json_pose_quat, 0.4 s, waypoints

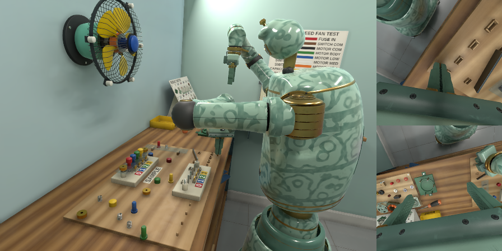R 333 -251 322, 0 0 -100, 0 100 0, 110. L 340 -47 34, 1 0 -100, 92 39 1, 2. Base. Camera 250 873 426, 23 -93 -30, -96 -26 6
{"right": {"position": [0.333, -0.251, 0.322], "rotation": [0.001, -0.001, -1.000, 0.000], "gripper": 0.110}, "left": {"position": [0.340, -0.047, 0.034], "rotation": [0.004, 0.550, 0.835, 0.002], "gripper": 0.002}, "base": [0.000, 0.000, 0.000]}

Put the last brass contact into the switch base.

{"right": {"position": [0.332, -0.251, 0.322]}, "left": {"position": [0.343, -0.034, 0.069], "rotation": [0.004, 0.554, 0.833, 0.001], "gripper": 0.000}, "base": [0.000, 0.000, -0.001]}
